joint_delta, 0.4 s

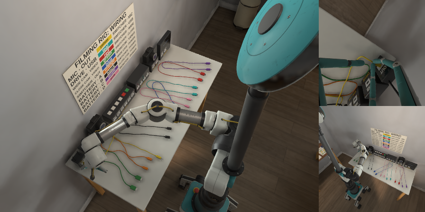R joints 102 -10 -98 53 -102 74 -118, 691 226 47, 40 2 -92, 92 6 40, 17, tips 0 -29 167, 9 5 201, -2 5 197. Torso joints 247. Base. Camera 144 426 1367, 25 -47 -85, -88 -47 0

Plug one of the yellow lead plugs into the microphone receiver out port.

R499499500498500499499495t500500500i485493494m503490501 B500500500
